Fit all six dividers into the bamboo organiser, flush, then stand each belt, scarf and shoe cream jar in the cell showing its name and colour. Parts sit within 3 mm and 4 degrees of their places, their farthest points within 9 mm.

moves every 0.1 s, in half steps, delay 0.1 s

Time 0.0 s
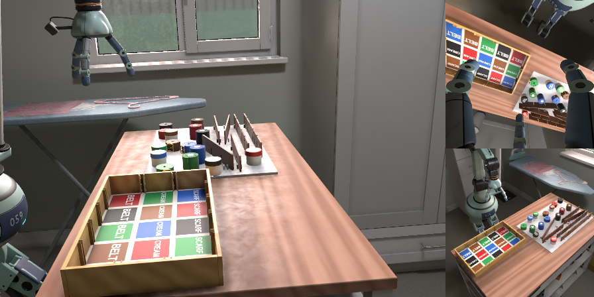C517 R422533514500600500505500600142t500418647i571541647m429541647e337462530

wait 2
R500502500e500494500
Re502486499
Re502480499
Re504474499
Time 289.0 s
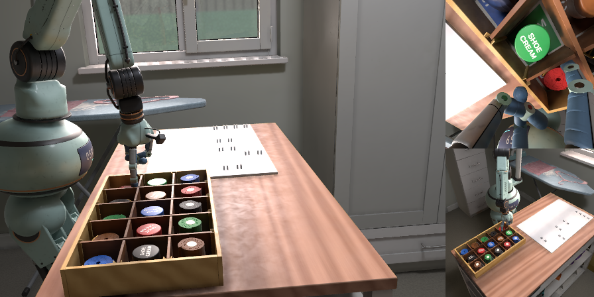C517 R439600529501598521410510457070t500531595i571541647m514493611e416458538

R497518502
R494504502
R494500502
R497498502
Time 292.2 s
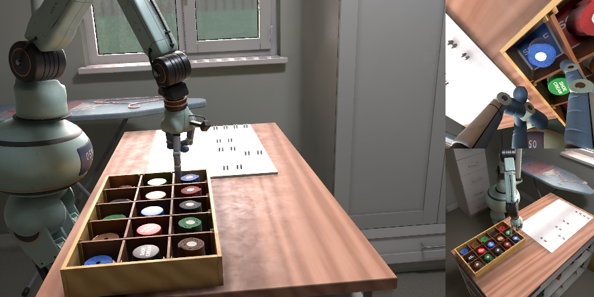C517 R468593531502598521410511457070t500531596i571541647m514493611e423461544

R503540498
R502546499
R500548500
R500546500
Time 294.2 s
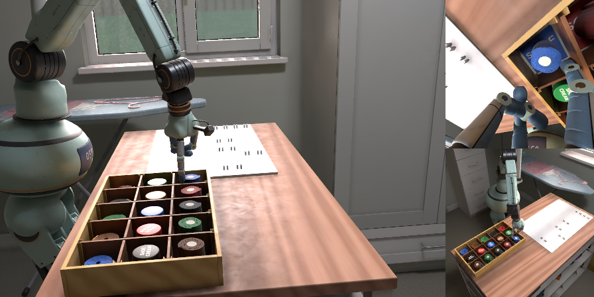C517 R470596533502598521410511457070t500531596i571541647m515492611e426464544

R500490500
hold
hold
hold
R500490493
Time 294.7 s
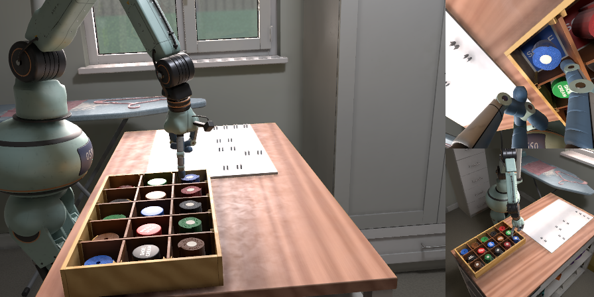C517 R470594533502598521411511456070t500531595i571541647m515492610e424462545

R501480482
R500476457
R500480432
R501488413
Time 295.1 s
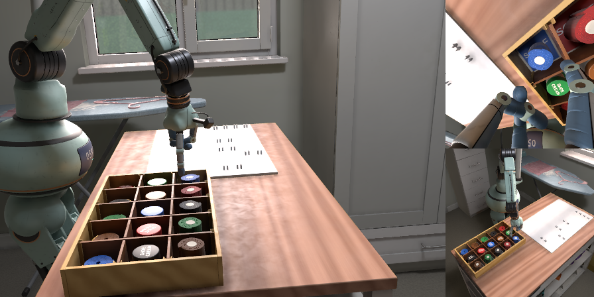C517 R470590528502598521411511457070t500531596i571541647m515492610e422461543

R502494408
R501502416
R501508429
R499514450498500501500
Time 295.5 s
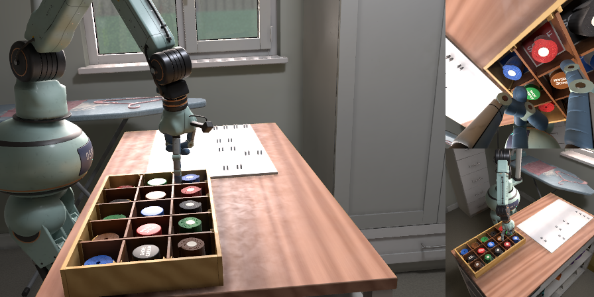C517 R470589509502598521411511457070t500531595i571541647m515492610e421465534

R500516467
R501514484
R500512493
R500508497
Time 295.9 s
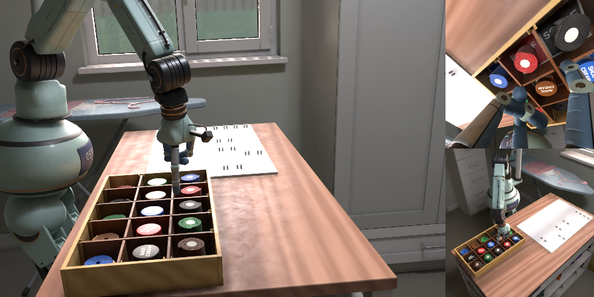C517 R470592501501598521411510457070t500531596i571541647m515492610e422469529

hold
hold
hold
R500516500
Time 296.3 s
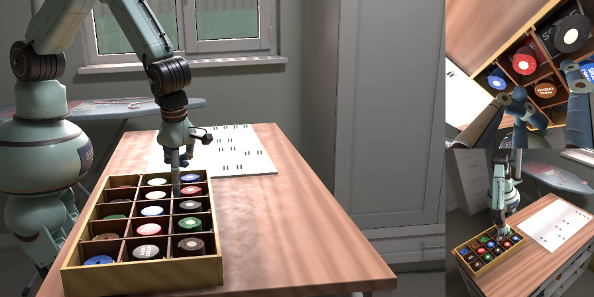C517 R470593501501598521411510457070t500531596i571541647m515492610e423470529

R500530500
R500542500
R500548500
R500550500
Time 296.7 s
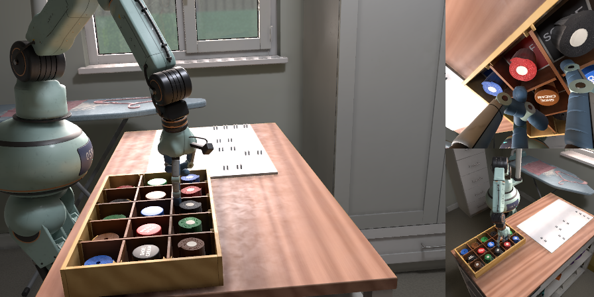C517 R470600501501598521411510457070t500531595i571541647m515492610e425473527

R502544499
R503530498
R505514496
R506504495
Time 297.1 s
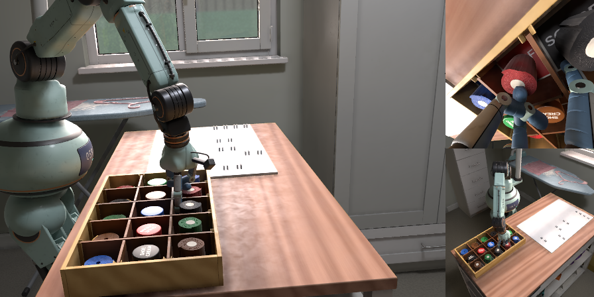C517 R471608500501598521411510457070t500531596i571541647m515492610e428480525

R508500494
R508500494
R506500495
R505500496
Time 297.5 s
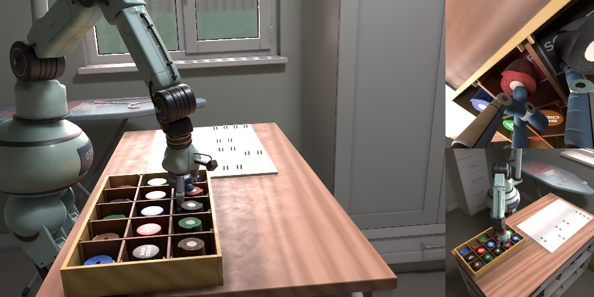C517 R472608499501598521411510457070t500531595i570541647m515492610e428481524

hold
R502494499
R500484500
R500470500
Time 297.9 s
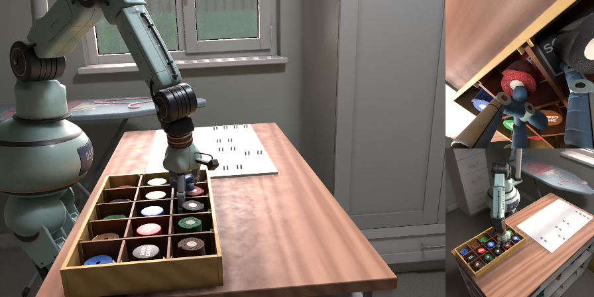C517 R473607499501598521410510457070t500531596i570541647m515492610e428481524

R498458501
R498452501
R498456501
R498468501
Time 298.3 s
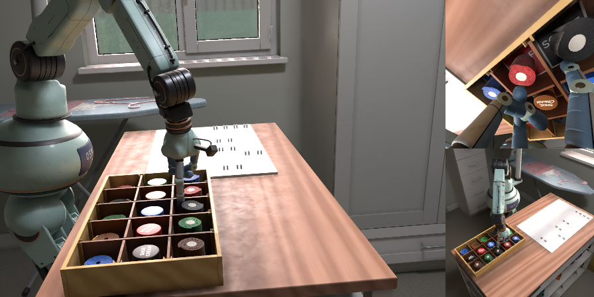C517 R473598499501598521411510457070t500531595i570541647m515492610e426475526

R500478500
hold
hold
hold
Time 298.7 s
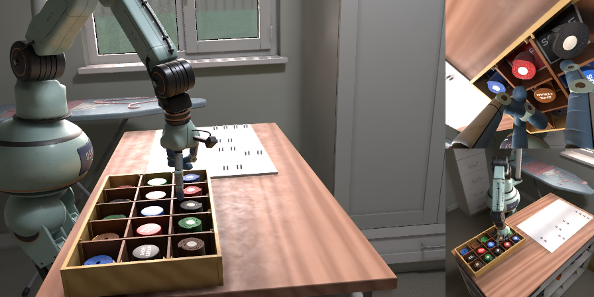C517 R472594499501598521411510457070t500531595i570541647m515492610e424472527

hold
R500490493
R501480482
R500480457
R498486436
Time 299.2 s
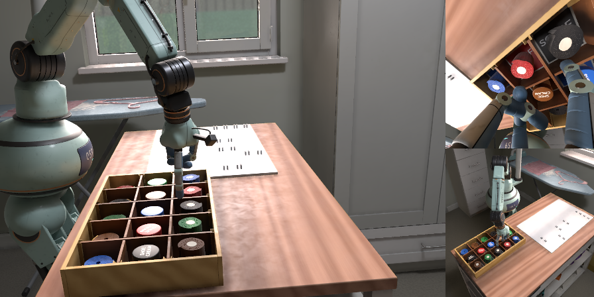C517 R473592497501598521411510457070t500531596i570541647m515492610e423472527

R501492429
R501500436
R499506450
R499510466
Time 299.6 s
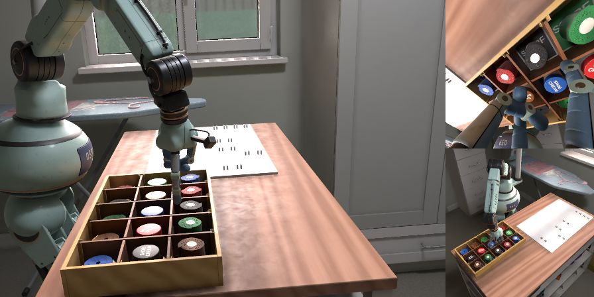C517 R473590483501598521411511457070t500531595i570541647m515492610e422477520

R499512483
R501510492
R500508497
hold
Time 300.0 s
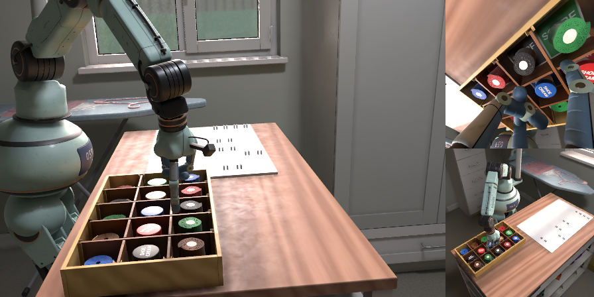C517 R472592478501598521411510456070t500531596i570541647m515492610e423481517

hold
hold
R500514503
R501528504
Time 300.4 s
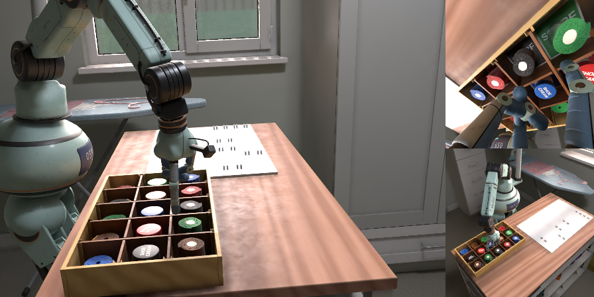C517 R472593478501598521411511457070t500531595i570541647m515492610e423481517

R501540504
R501546502
R500548500
R500546500
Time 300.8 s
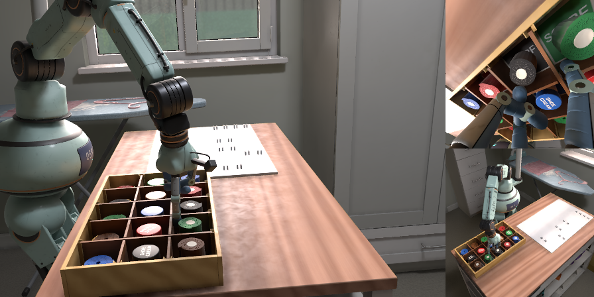C517 R473602479501598521411510456070t500531595i570541647m515492610e425486515

R503530498
R505516496
R506506495
R506502495
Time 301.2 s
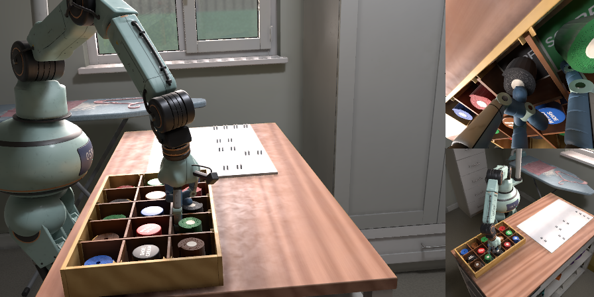C517 R473608478501598521411510456070t500531595i570541647m515492610e426491514

R506500495
R506500495
R505500496
R503498498
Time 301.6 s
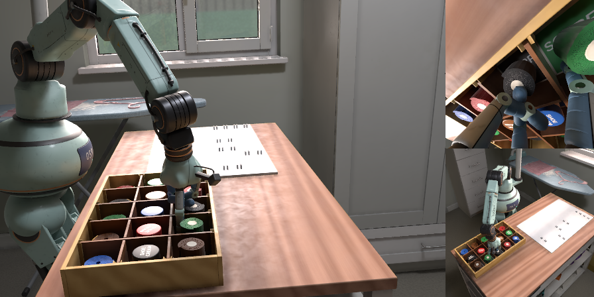C517 R474608477501598521411510457070t500531595i570541647m515492610e427492513

R502494499i501500500
R502486499
R500470500
R498458501
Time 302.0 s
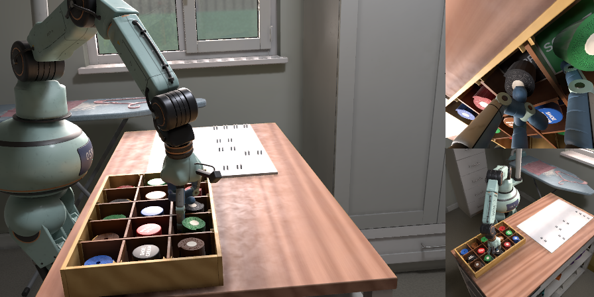C517 R475606477501598521411510457071t500531596i571541647m515492610e426492514

R498454501
R498454501
R500466500
R500480500
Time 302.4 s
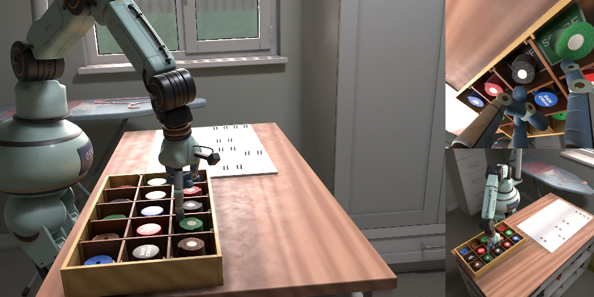C517 R475596477502598521411511456071t500531595i571541647m515492610e424485516

R500490500
hold
hold
hold
R495492506t500487523i476486504m494502510
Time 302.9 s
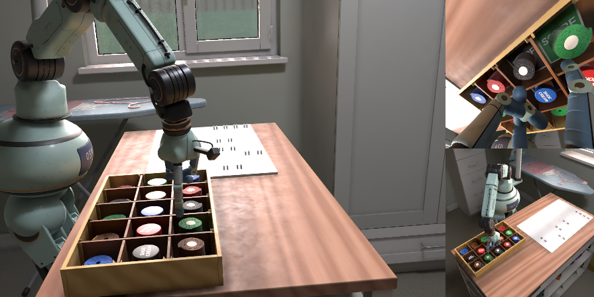C517 R474594477501598521411510456071t500531596i571541647m515491610e424484516

R485480514t500455546i471483500m456525535
R471462525t500421550i478487499m448530534
R460448533t500428537m455529522
R455440537t500453511i500500498m470521505
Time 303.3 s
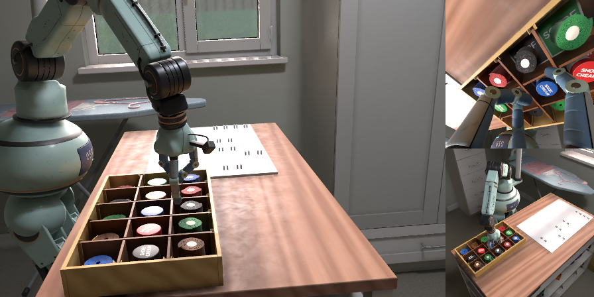C517 R471590480502598521411511457032t500497635i546526648m484506641e421478519

R457444536t500482501
R466458528t500493500m491506500
R479474519t500497500
R490488507
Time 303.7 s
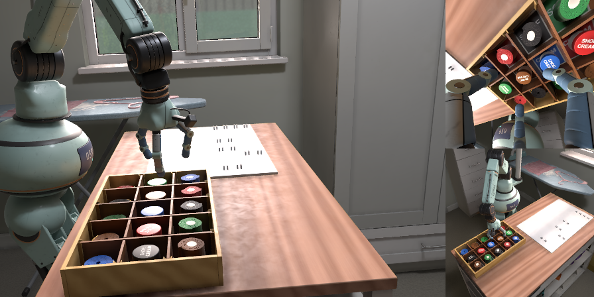C517 R463578488502598520411511457087t500449647i545526647m456525646e414464526

R498496501t500499500
hold
hold
hold
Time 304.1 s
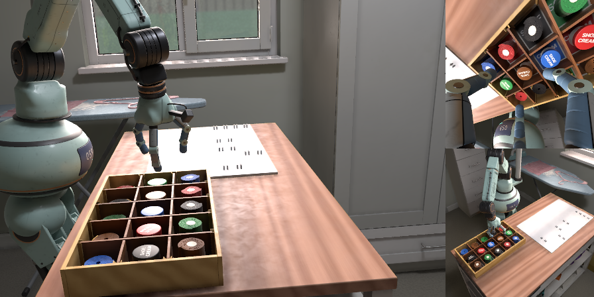C517 R461576489501598521411511457089t500448647i546526646m455526647e413463527

hold
hold
hold
hold
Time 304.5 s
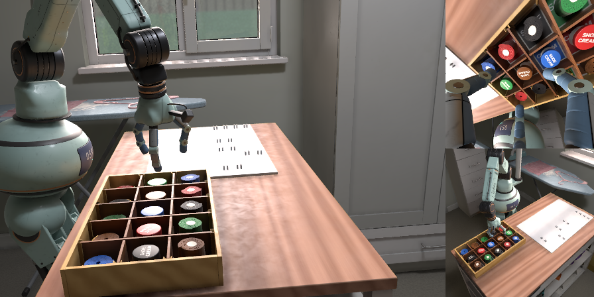C517 R461576489501598521411510456089t500448647i546526646m455526647e413463527

hold
hold
hold
hold
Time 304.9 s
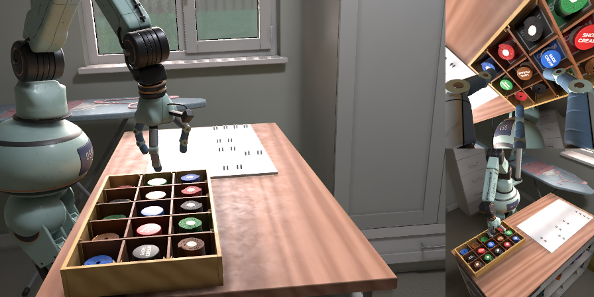C517 R461576489501598521411510456089t500448647i546526646m455526647e413463527

done
